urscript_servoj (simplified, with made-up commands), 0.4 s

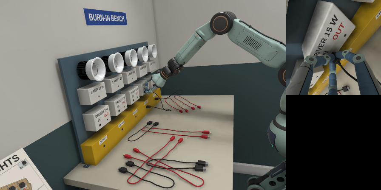R joints 15 35 87 107 15 65, 720 -144 962, 80 1 -59, -59 0 -80, 9, tips 0 -5 143, 14 7 144, -15 6 145. Torso joints 229. Base. Camera 194 1047 1298, 41 -87 -27, -91 -39 -13
servoj([0.2646, 0.6156, 1.5173, 1.8700, 0.2568, 1.1357])
rq_move(240)
set_thumb([0.000, -0.005, 0.143])
set_index([0.014, 0.007, 0.144])
set_middle([-0.015, 0.006, 0.145])
set_torso([0.229])
set_base([0.000, 0.000, 0.0000])

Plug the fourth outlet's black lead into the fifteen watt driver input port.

servoj([0.2651, 0.6070, 1.5362, 1.9213, 0.2624, 1.0826])
rq_move(255)
set_thumb([0.000, 0.004, 0.136])
set_index([-0.008, -0.005, 0.131])
set_middle([0.008, -0.004, 0.132])
set_base([0.000, 0.000, 0.0002])
